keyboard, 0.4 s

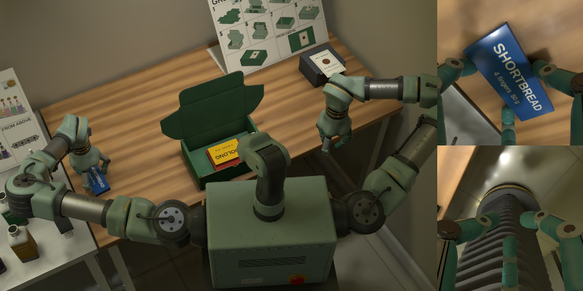R 269 1312 974, 0 100 0, 54 0 -84, 28, tips 0 -22 147, 19 11 147, -19 11 147. L -457 1446 975, 0 100 0, 86 0 51, 70, tips 0 36 148, 39 -26 147, -39 -26 146. Base. Camera 2262, -3 80 60, 100 4 0

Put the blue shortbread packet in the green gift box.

L> d1 r9 x15 thumb 0 -1 0
